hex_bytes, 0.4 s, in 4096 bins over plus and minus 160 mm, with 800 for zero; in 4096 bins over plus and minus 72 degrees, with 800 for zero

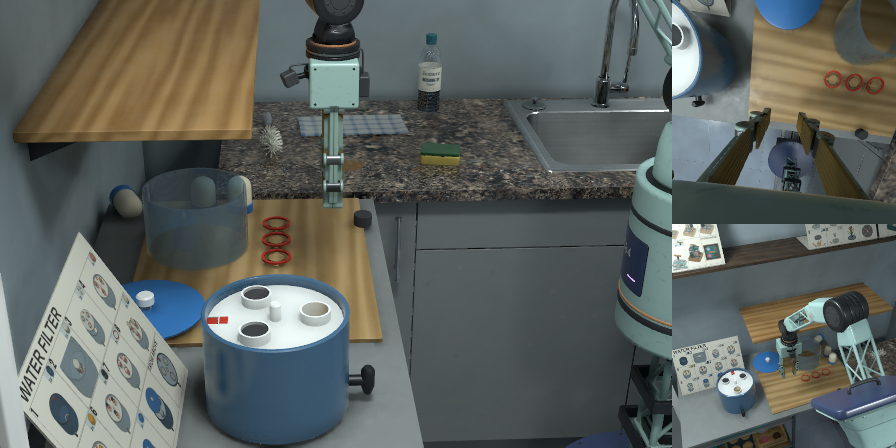R -4 719 1591, -1 100 -2, -5 2 100, 54. Camera 946, 0 45 90, 100 0 0

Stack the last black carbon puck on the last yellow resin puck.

6E0C7E97E7FC7FC7FEB1E
